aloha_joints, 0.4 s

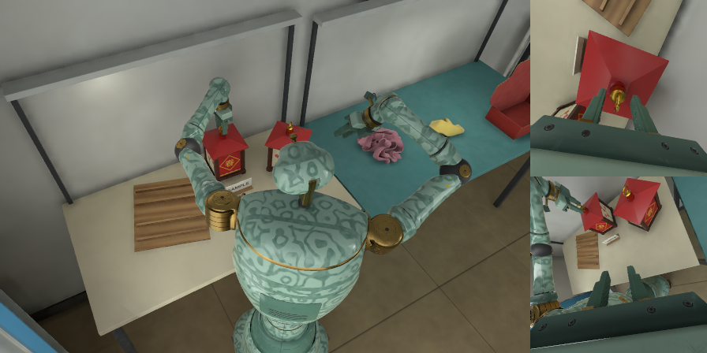R joints 112 47 -68 112 145 -95 -104, 401 -98 471, 17 58 -80, 48 -76 -45, 30. L joints 84 41 -59 63 123 -137 -159, 575 374 253, -1 1 -100, 74 67 0, 42. Torso joints 388. Base. Camera -649 29 1445, 64 8 -77, 16 -99 3
[1.467, 0.709, -1.024, 1.092, 2.142, -2.399, -2.774, 0.38, 1.953, 0.823, -1.181, 1.952, 2.538, -1.666, -1.812, 0.27, 0.388, 0.000, 0.000, 0.000]

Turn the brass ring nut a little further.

[1.546, 0.737, -1.179, 1.095, 2.177, -2.291, -2.025, 0.38, 1.953, 0.824, -1.181, 1.953, 2.538, -1.666, -1.813, 0.27, 0.388, 0.000, 0.000, 0.000]
